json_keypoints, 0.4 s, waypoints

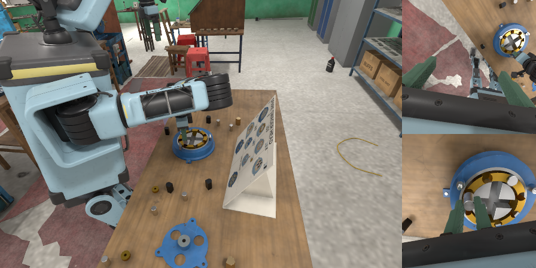R 343 -36 107, 1 0 -100, 38 92 0, 19. L 383 265 480, 0 0 -100, 0 -100 0, 110. Base. Camera 39 -788 745, 36 70 -62, 86 -50 -6
{"right": {"points": [341.9, -36.0, 226.8, 335.2, -54.1, 106.8, 350.1, -18.3, 106.9]}, "left": {"points": [382.3, 265.6, 600.5, 382.5, 200.4, 480.6, 382.6, 330.4, 480.4]}, "base": [0.0, 0.0, 0.000]}

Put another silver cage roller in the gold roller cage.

{"right": {"points": [340.8, -36.1, 220.6, 338.0, -45.4, 100.6, 345.7, -26.9, 100.6]}, "left": {"points": [382.0, 265.6, 600.7, 382.2, 200.4, 480.9, 382.3, 330.4, 480.6]}, "base": [-0.2, 0.0, 0.000]}
